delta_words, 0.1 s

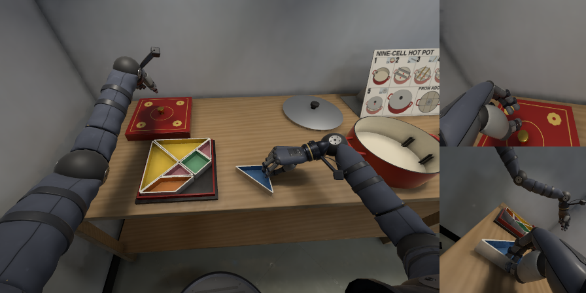R 173 529 349, -46 89 -3, -89 -46 -5, 0, tips 15 39 124, 23 54 125, 6 54 125, -10 40 63, -21 39 56. L -276 386 679, 25 89 38, 62 16 -77, 14, tips 15 -32 124, 24 -61 126, 6 -61 126, -10 -41 66, -21 -39 60. Base. Camera 559, 0 74 67, 100 0 0

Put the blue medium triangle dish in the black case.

R up 10 tipaway 0t501513496i499494498m500493497r500500498l500500498 L right 0 open 1t500501500i500500500m500500500r500500500l500500500 B500500500
